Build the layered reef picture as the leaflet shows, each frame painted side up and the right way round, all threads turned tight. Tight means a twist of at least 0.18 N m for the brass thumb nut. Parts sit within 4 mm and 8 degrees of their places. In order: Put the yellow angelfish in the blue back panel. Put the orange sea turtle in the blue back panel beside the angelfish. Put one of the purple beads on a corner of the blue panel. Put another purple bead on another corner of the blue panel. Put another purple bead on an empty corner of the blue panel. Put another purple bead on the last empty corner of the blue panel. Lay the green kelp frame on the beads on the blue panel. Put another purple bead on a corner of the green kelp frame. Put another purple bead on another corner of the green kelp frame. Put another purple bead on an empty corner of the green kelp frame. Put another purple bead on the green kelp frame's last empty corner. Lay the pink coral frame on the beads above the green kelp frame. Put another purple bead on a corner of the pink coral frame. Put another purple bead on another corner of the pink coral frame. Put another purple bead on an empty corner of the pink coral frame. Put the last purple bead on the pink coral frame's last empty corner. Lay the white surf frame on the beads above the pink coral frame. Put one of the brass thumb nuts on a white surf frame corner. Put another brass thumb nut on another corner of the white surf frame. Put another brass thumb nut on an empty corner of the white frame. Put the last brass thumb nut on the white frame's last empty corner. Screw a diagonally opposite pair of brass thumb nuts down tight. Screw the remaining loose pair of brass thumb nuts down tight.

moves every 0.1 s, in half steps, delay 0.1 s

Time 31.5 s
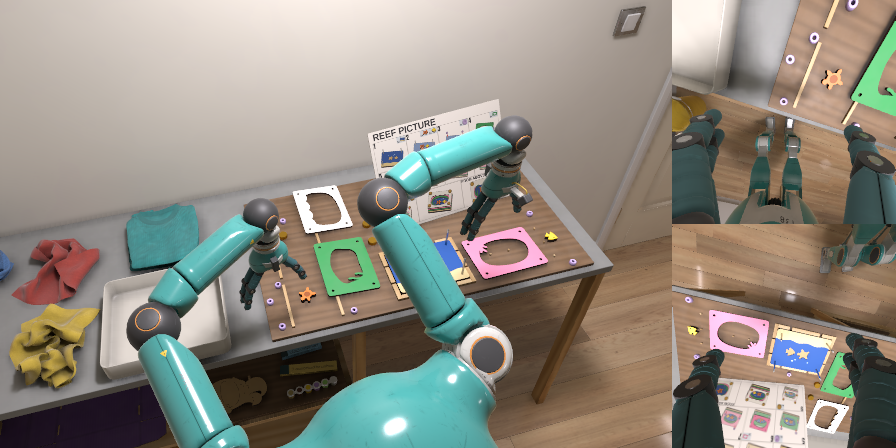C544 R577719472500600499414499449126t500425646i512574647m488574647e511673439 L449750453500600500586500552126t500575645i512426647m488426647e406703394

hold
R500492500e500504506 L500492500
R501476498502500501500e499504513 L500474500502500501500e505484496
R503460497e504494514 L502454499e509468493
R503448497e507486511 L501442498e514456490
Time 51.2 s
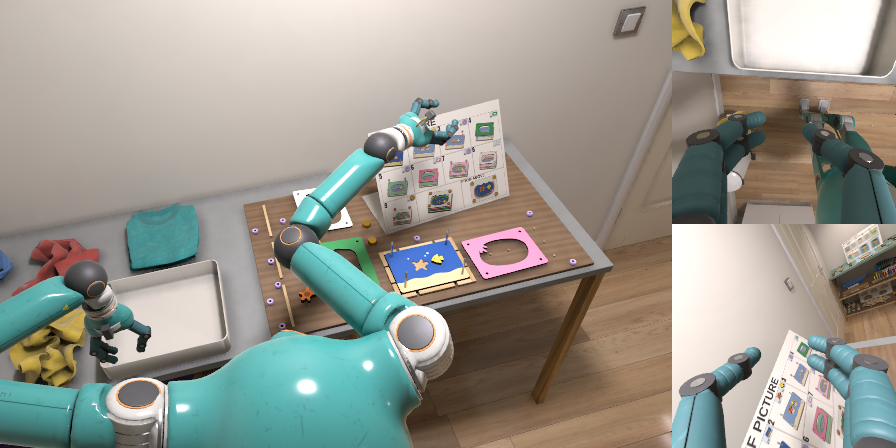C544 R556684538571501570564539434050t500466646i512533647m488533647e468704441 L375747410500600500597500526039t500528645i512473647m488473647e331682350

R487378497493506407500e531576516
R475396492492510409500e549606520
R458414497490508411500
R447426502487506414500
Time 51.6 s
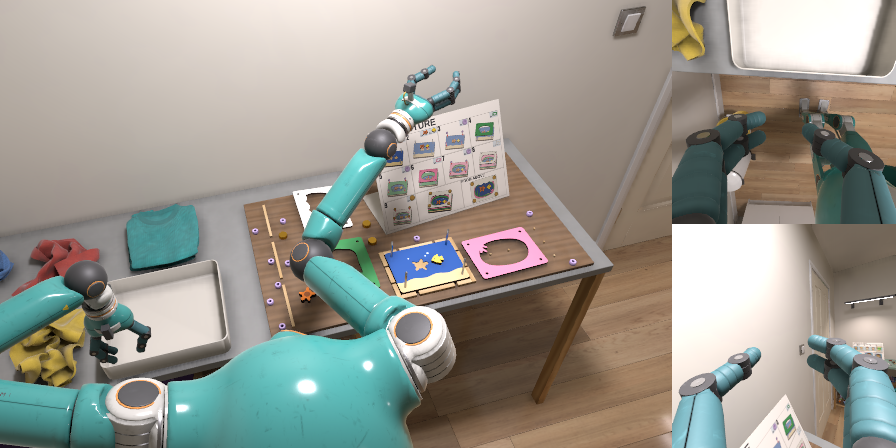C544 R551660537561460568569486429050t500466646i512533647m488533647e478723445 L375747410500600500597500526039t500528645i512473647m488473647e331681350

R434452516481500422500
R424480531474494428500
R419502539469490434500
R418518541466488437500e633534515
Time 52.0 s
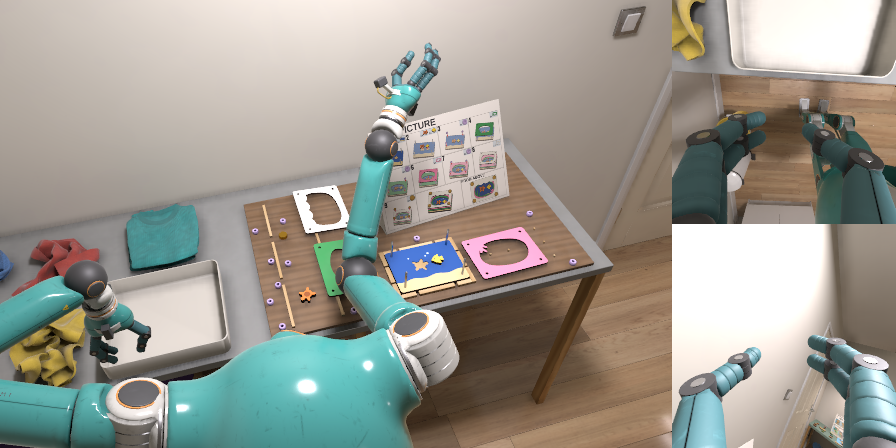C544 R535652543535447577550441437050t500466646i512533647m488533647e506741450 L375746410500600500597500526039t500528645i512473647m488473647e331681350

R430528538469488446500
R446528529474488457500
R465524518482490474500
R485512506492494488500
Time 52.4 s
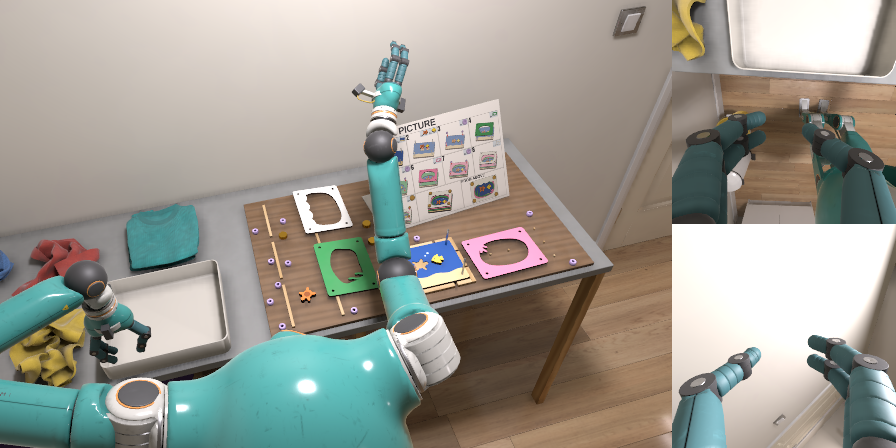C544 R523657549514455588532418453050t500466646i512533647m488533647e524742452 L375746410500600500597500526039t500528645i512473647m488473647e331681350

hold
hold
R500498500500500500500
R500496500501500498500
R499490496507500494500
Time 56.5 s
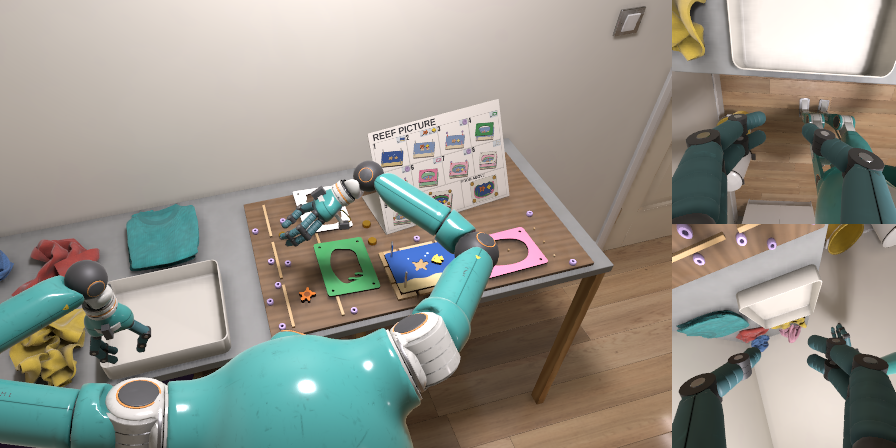C544 R457738479425562475517481403050t500466646i512533647m488533647e558718453 L375746410500600500597500526039t500528645i512473647m488473647e331681350

R503584458534462437500e440454531
R516568477536466440500e445450526
R525554491535472445500e450454520
R529538500532476452500e457458516
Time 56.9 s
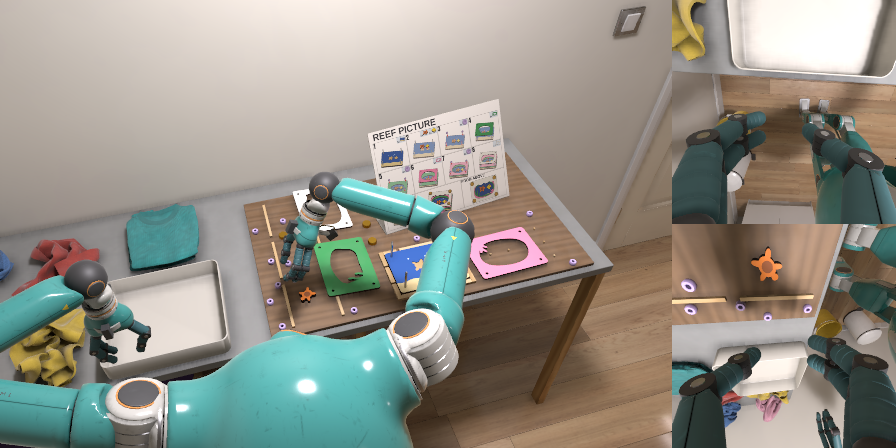C544 R460756472468593480537493407050t500466646i512533647m488533647e546708459 L375746410500600500597500526039t500528645i512473647m488473647e331681350

R529522509529480461500e464462512
R524516510523486469500e471470508
R517506510517492479500
R510502506509494487500
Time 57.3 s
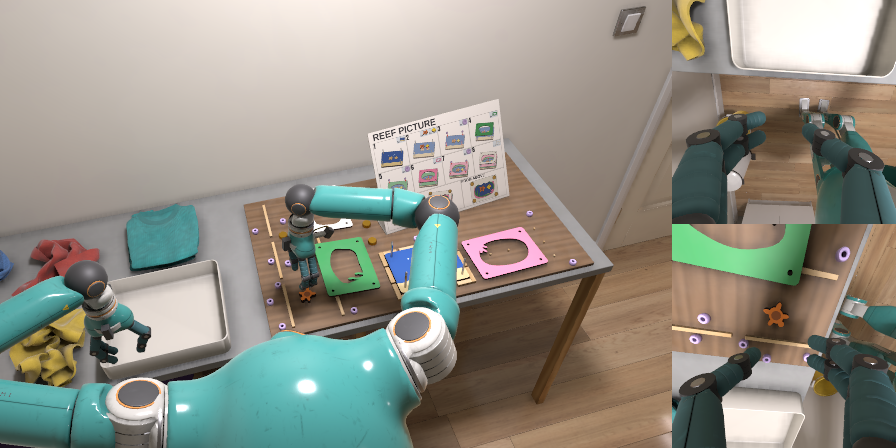C544 R466761474496600497547499412050t500466646i512533647m488533647e540702460 L375746410500600500597500526039t500528645i512473647m488473647e331681350

R504502501503498495500
hold
hold
R498502501
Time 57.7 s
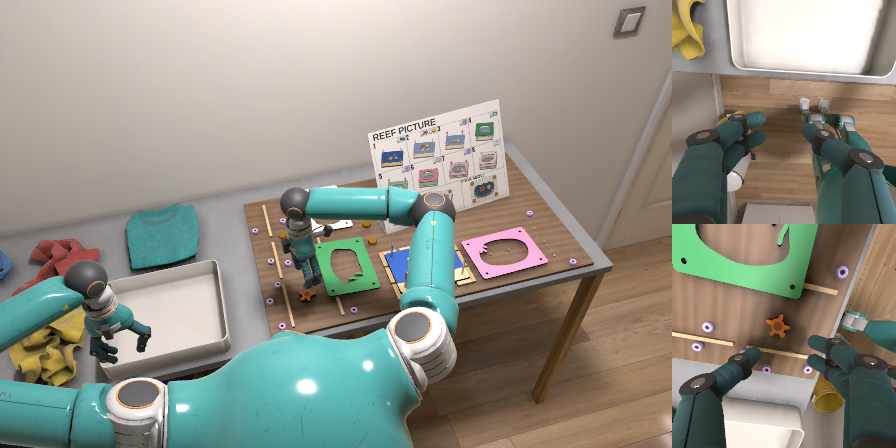C544 R467761475500600500548500412050t500466646i512533647m488533647e539702460 L375746410500600500597500526039t500528645i512473647m488473647e331681350

R498512501
R500526500
R501542502498500499500
R499552502
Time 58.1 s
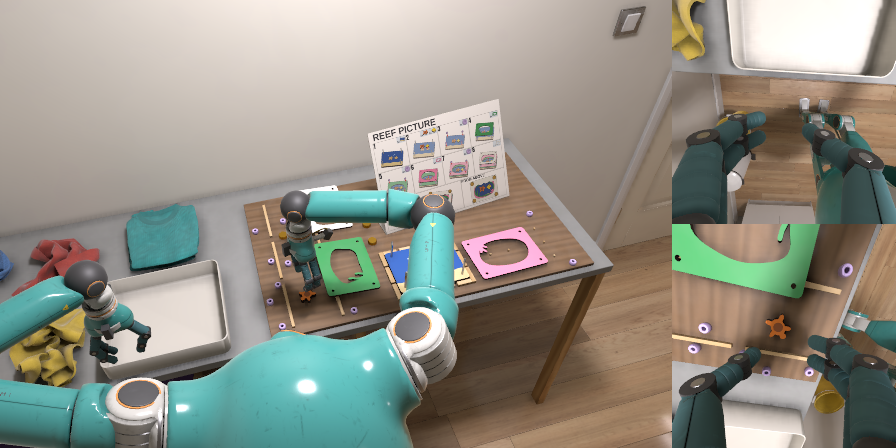C544 R467766475500600499548499412050t500466646i512533647m488533647e539704460 L375746410500600500597500526039t500528645i512473647m488473647e331681350

R499554502498500499500
R501546502
R502528499499498498500
hold
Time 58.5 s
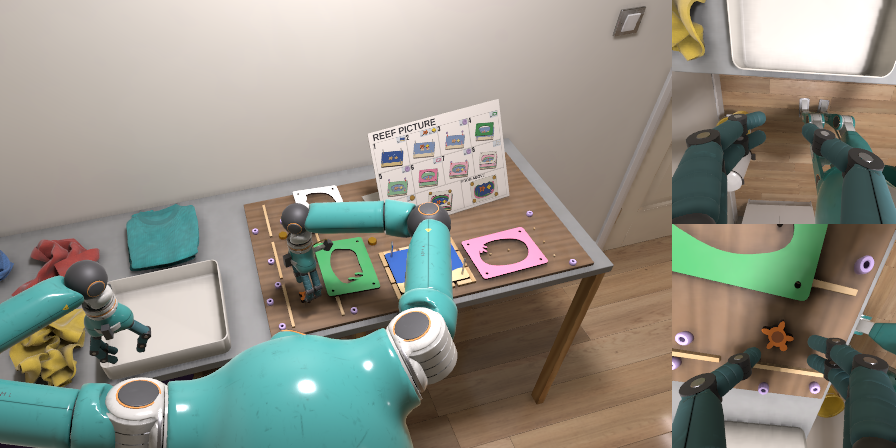C544 R467776475502600497549497413050t500466646i512533647m488533647e538710460 L375746410500600500597500526039t500528645i512473647m488473647e331681350

R500500500500500500500
hold
R498502501t500505500i500495500m500496500
R498514507i500494500m500495500
R499530511t500506500m500495500
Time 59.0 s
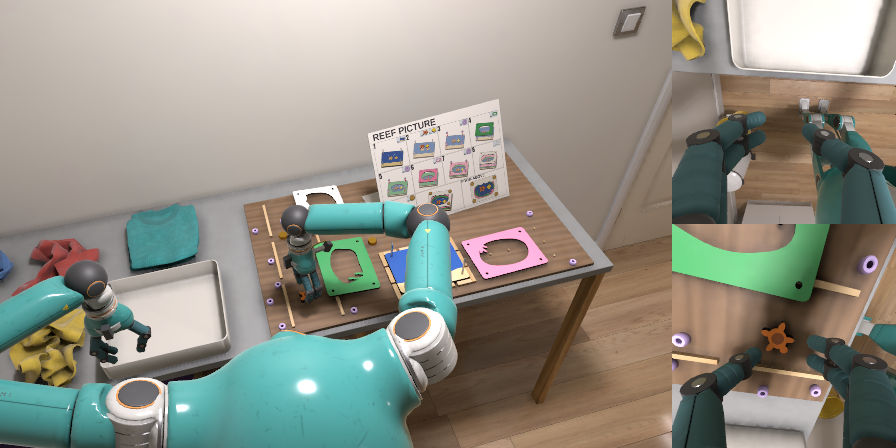C544 R467777476502600498549497413044t500469646i512530647m488530647e537710460 L375746410500600500597500526039t500528645i512473647m488473647e331681350

R498536509t500506500i500494500m500495500
R498532509t500506500i500494500m500495500
R500520506t500506500i500494500m500495500
R501512502t500506500i500494500m500495500
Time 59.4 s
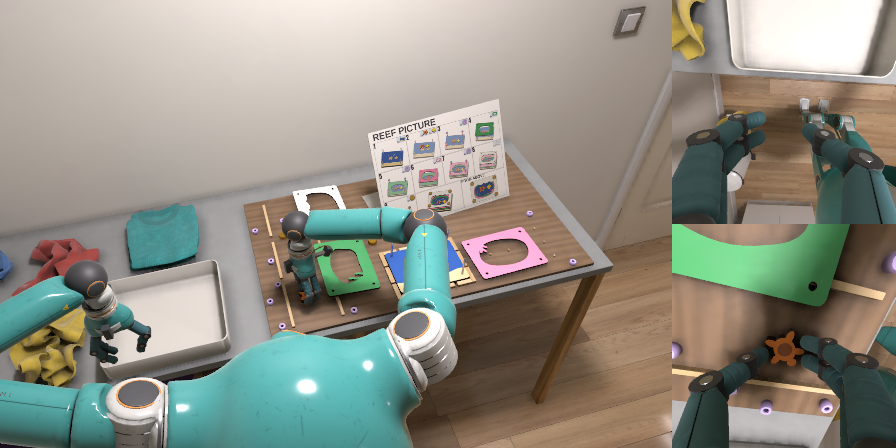C544 R466784478502600497549497413031t500476646i512524647m488525647e536714460 L375746410500600500597500526039t500528645i512473647m488473647e331681350

Rt500506500i500494500m500495500
Rt500506500i500494500m500495500
Rt500506500i500494500m500495500
Rt500504500i500494500m500494500
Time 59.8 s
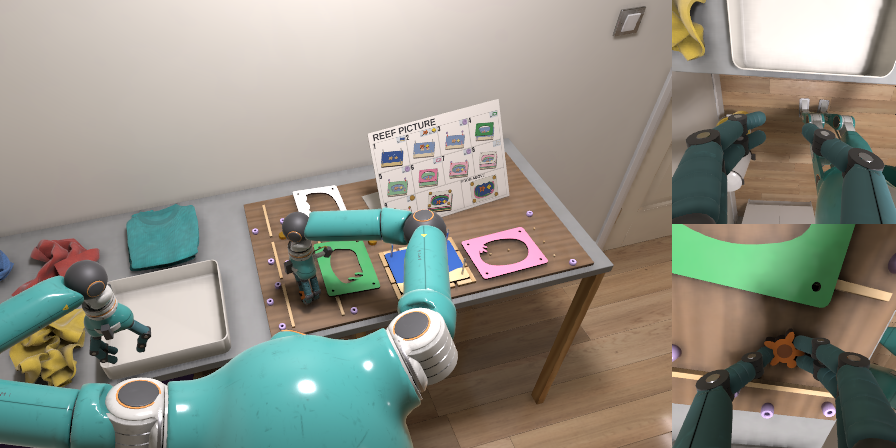C544 R466784478501600498549497413021t500481647i512517647m488520647e536714460 L375746410500600500597500526039t500528645i512473647m488473647e331681350

Rt500504498i500497499m500498499
Rt500508497i500495498m500496498
Rt500513495i500493497m500493497
Rt500514495i500492497m500492497
R501500498500502500500t500512496i500493497m500493498
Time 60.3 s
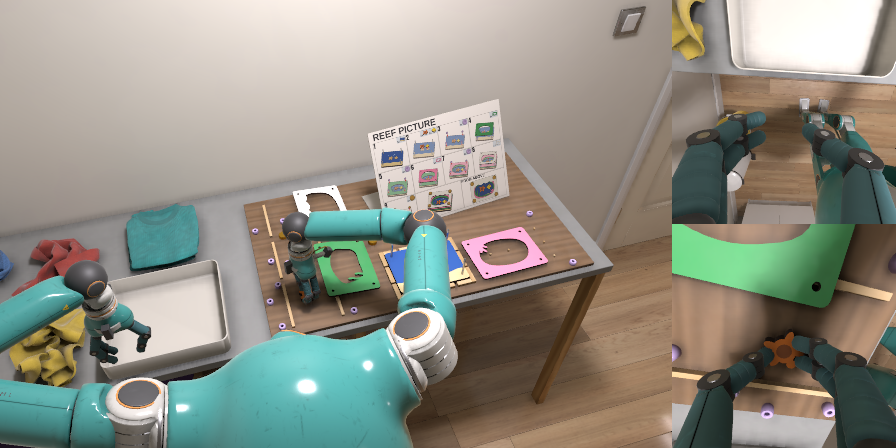C544 R466784478501600498549497413019t500482646i512516647m488519646e536714460 L375746410500600500597500526039t500528645i512473647m488473647e331681350

R501484498500504500500t500509497i500494498m500494499
R504464501500512500500t500507497i500495498m500496499e505474503
R519442509499540498500t500506498i500495498
R541436514501570498500t500504499i500497499m500497499
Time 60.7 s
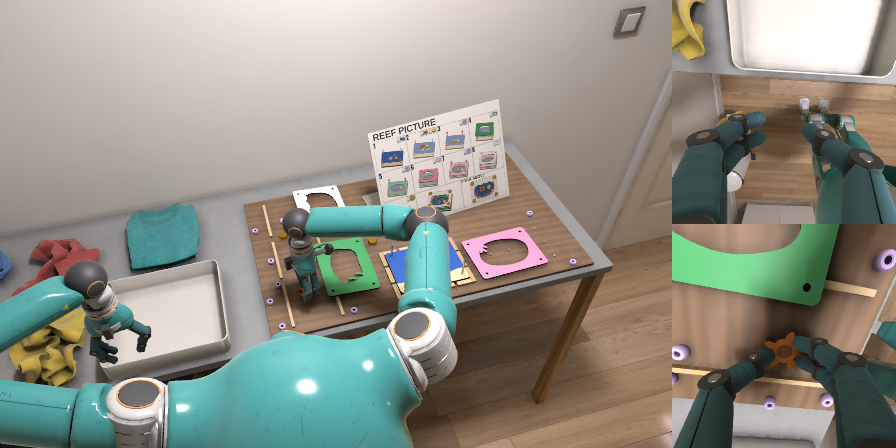C544 R468777478501600498536497407019t500482646i512517647m488519647e538710460 L375746410500600500597500526039t500528645i512473647m488473647e331681350

R562450516501590498500
R578472520501600498500
R581490521501604498500
R578496520501604498500e560484477
